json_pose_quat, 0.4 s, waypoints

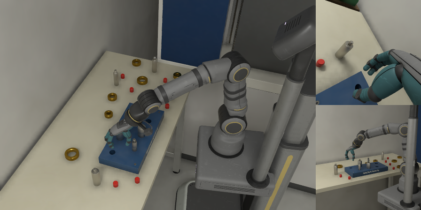R 466 200 128, 0 0 -100, 97 23 0, 41, tips 12 13 105, 20 66 105, 6 66 106. Base. Camera 254 1010 1118, 7 -72 -69, -99 -12 2
{"arm": {"position": [0.466, 0.200, 0.128], "rotation": [0.001, 0.620, 0.785, -0.002], "gripper": 0.041, "thumb": [0.012, 0.013, 0.105], "index": [0.020, 0.066, 0.105], "middle": [0.006, 0.066, 0.106]}, "base": [0.000, 0.000, 0.000]}

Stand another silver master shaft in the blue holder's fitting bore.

{"arm": {"position": [0.537, 0.292, 0.114], "rotation": [0.000, 0.599, 0.801, -0.001], "gripper": 0.040, "thumb": [0.013, 0.013, 0.105], "index": [0.020, 0.065, 0.105], "middle": [0.006, 0.066, 0.105]}}
